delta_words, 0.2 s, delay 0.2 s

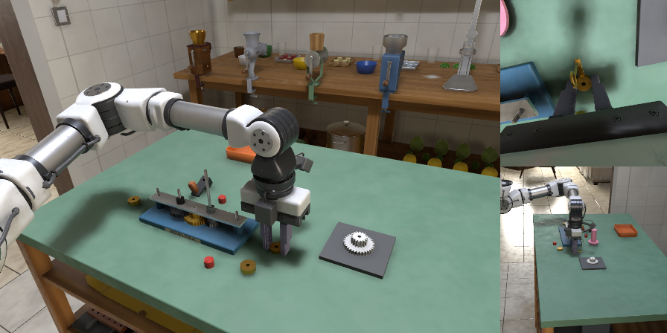R 22 445 519, 0 100 0, 87 0 -49, 25. Base. Camera 458, -3 47 88, 100 6 0

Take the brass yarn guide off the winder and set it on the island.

R down 1 tipaway 0 open 19 B500500500
